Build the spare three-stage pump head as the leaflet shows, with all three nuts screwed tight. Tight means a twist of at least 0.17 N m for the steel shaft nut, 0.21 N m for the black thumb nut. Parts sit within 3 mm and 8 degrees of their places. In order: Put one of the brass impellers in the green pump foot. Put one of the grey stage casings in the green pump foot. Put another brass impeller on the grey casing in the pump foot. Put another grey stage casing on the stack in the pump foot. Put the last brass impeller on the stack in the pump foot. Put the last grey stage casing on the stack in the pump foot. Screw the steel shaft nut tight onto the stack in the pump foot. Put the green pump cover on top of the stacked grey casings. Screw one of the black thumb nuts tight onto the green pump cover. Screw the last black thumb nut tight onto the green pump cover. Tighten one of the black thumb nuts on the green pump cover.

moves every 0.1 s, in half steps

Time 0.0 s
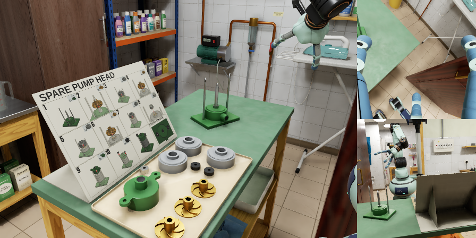C524 R597534484517558580598498481142t500418647i571541647m429541647e655450411

hold
B500502506
B500506521
B499511538
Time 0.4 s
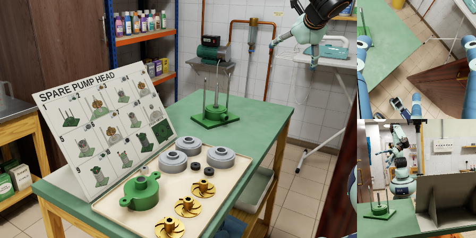C524 R595534482515558580599498484142t500418647i571541647m429541647e654450411

B499515551
B499516554
B499514548
B499510535
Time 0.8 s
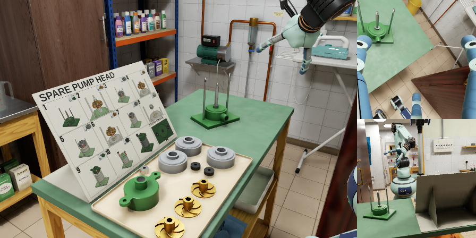C524 R579534468501557582600498500142t500418647i571541647m429541647e651450408

B499505516
hold
hold
hold
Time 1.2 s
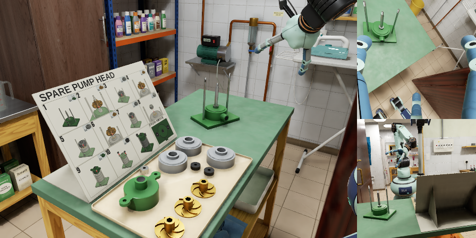C524 R578534466500558582600498502142t500418647i571541647m429541647e650450407

hold
hold
R479514483495510514500t500504500i496498500m504498500
R458528464488524531500t500512500i490494500m510494500
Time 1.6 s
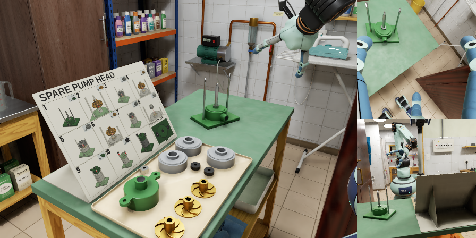C524 R577535465500559581600502499142t500419647i570540647m430540647e648450408

R439540448483540547500i490494500m510494500
R431548442476552561500t500510499i491495499m509495499
R433548442474560567500t500507500i491495500m509495500
R439544446474566565500t500505500i490495500m510495500
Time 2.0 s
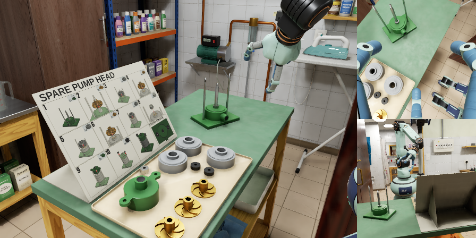C524 R561546451500572569578543454114t500434647i556532647m444532647e632450411

R443542451474568561500t500505500i490494500m510494500
R445540455473572559500t500506500i490494500m510494500
R448538457473574555500t500508500i490494500m510494500
R448538457473578551500t500508500i490494500m510494500
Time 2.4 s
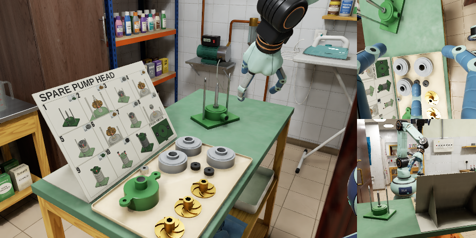C524 R549555440501585553518552417090t500442647i544525647m456525647e620451411

R450538457473578547500t500508500i490494500m510494500
R450540459474580543500t500508500i490494500m510494500
R450540459474584539500t500509500i489494500m511494500
R450540459474586535500t500510500i490494500m510494500
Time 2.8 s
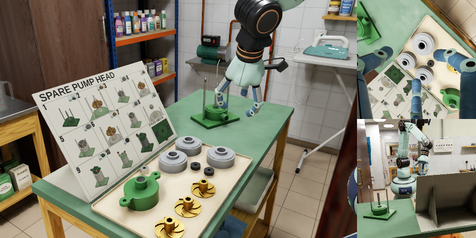C524 R538564431501594535450531419065t500452647i532518647m468518647e609455411

R450542459474584529500t500512500i495497500m505497500
R448546457474588527500t500512500i496498500m504498500
R447550455475588521500t500512500
R445556453475588517500t500502499i494497498m506496498
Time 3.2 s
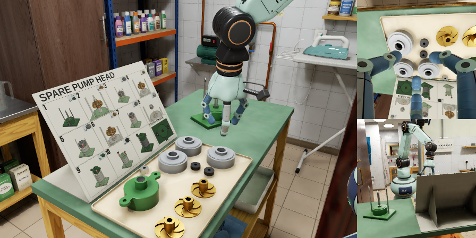C524 R526575420501599516406506467048t500466647i527516647m473516647e596460411

R441566451475588513500t500504500i499499500m501499500
R441572451477582509500t500504499i495497499m505497499
R456568463484558505500t500510498i491495497m509495497
R475554479490530503500t500502500i502501500m498501500
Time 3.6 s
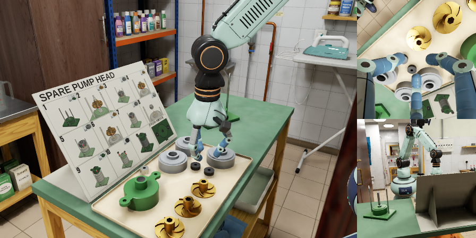C524 R515590410501600502402500518033t500472645i520512645m480511645e581470411

R491530489494512502500t500499501
hold
Ri503502501m497502501
hold
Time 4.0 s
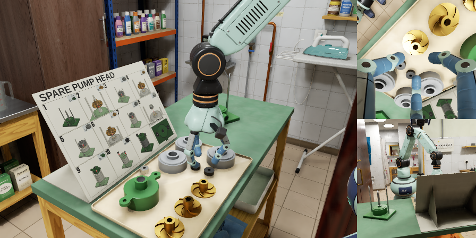C524 R514592409500600500402500521044t500470647i526515646m474515646e578472411

R500504500t500504500i496498500m504498500
R502526498t500507498i492495497m508495497
R504548496t500503500i497498500m503498500
R506554494t500508497i490494496m510495496
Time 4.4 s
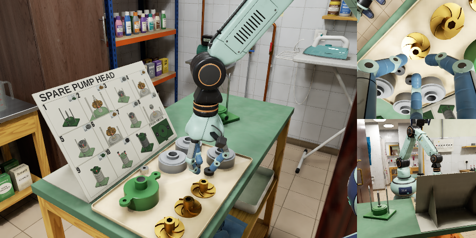C524 R515599409500600500402500521033t500475646i521512645m479512645e576474411

R506550494502498500500t500498500i502501501m498501501
R506542496t500506498i493496498m507496498
R502536498t500496502i505503503m495503503
R500528500
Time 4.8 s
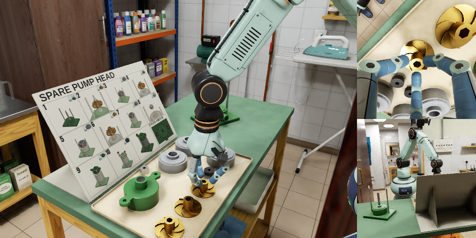C524 R515608408500600500402500520029t500477645i519511645m481511645e571479411

R500520500i505503502m495503502
hold
R500502500
hold
hold
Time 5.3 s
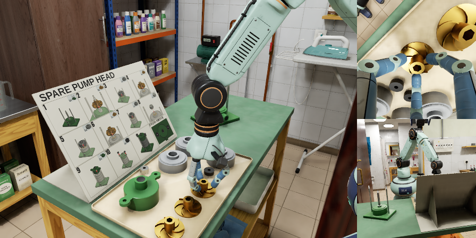C524 R515610408500600500402500520036t500474647i523513647m478513647e570480411

Rt500512500i489494500m511494500
hold
Rt500511500i490494500m510494500
Rt500503498i495497497m504497497
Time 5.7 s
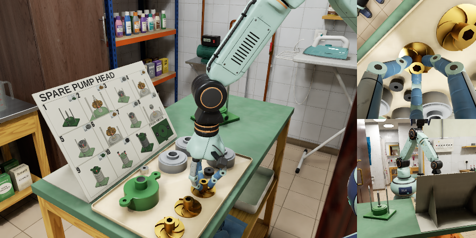C524 R515610408500600500402500520019t500483648i516509648m485509648e570480411

Rt500505496i492495494m507496495
Rt500508495i489493493m510494493
R500500500i490494494
Rt500506497i492496496m507496496
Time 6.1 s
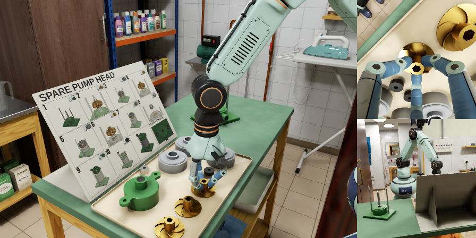C524 R515610408500600500402500520017t500484646i515508646m486508646e570480411

Rt500504498i493497497m505497497
hold
hold
R500496500t500505498
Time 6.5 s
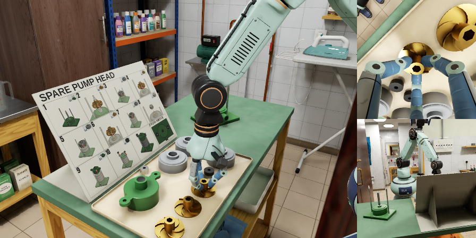C524 R515610408500600500402500520018t500483646i515508646m486508646e570480411

R500490500
R500470502
R502450508
R506432532
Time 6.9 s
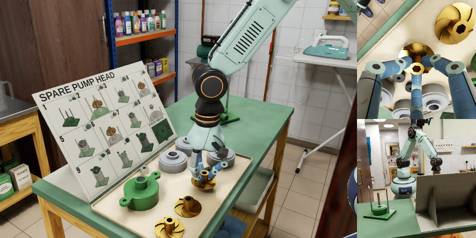C524 R516603410500600500402500520017t500483646i515508646m486509646e573477411

R511424557t500506498i492497496m507495497
R514426575500502500500t500506497i491496495
R515438581t500507497i490495495m509494496
R517442585500502500500
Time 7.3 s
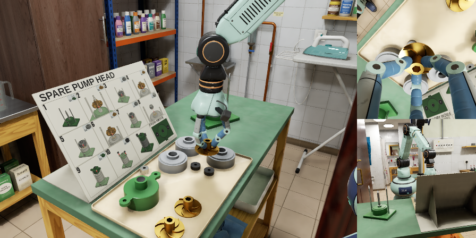C524 R519587426499600500402499521017t500484646i514508646m486508646e583469417

R517446589m509494495
R517448593500502500500
R517452591
R517454593500502498500
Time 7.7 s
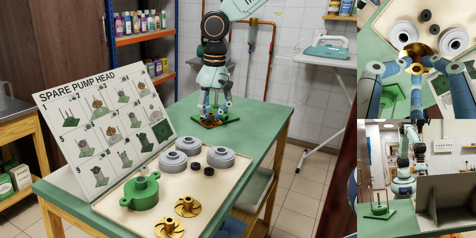C524 R523577444499600500402499522017t500484646i515508646m486508646e591465423

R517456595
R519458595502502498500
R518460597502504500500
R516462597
